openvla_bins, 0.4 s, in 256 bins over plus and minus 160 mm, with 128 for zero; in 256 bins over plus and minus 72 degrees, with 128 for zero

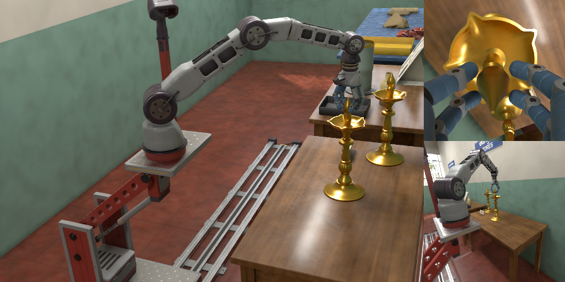R 534 -136 1959, 6 91 41, -63 -28 73, 32, tips 18 -24 146, 18 24 146, -18 24 146, -18 -24 146. Base. Camera 1844, -7 -91 -41

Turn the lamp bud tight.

128 127 128 124 62 98 65 128 128 128 128 128 128 128 128 128 128 128 128 128 128 128
